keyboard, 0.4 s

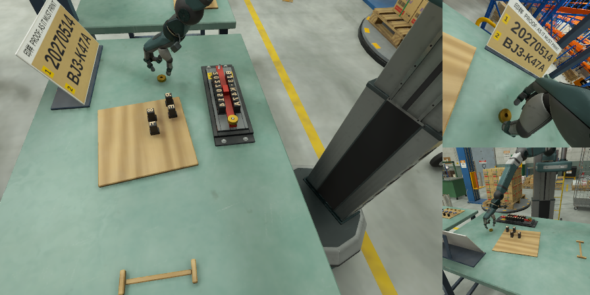R -182 511 696, 0 100 0, -95 0 31, 26, tips 15 19 124, 15 75 125, 7 44 74. Base. Camera 555, 3 80 60, 100 -4 0

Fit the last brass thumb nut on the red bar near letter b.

> f20 s1
